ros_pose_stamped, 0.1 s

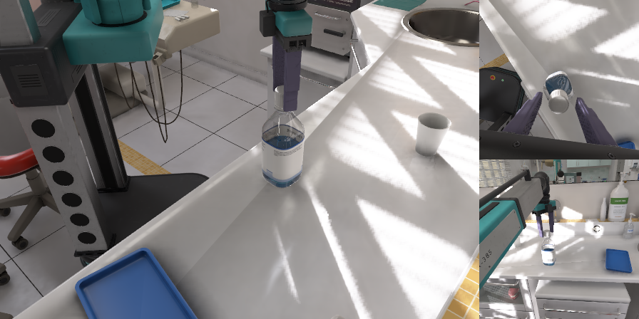R 468 -550 206, 0 -1 -100, 14 -99 1, 66. Camera 364 -1238 596, 1 79 -62, 100 -5 -4
pose: {position: {x: 0.4677, y: -0.5500, z: 0.2063}, orientation: {x: 0.998, y: 0.068, z: 0.000, w: 0.003}}
gripper: {position: 0.0662}

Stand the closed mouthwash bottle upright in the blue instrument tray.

pose: {position: {x: 0.4680, y: -0.5493, z: 0.2062}, orientation: {x: 0.999, y: 0.033, z: 0.018, w: 0.016}}
gripper: {position: 0.0632}
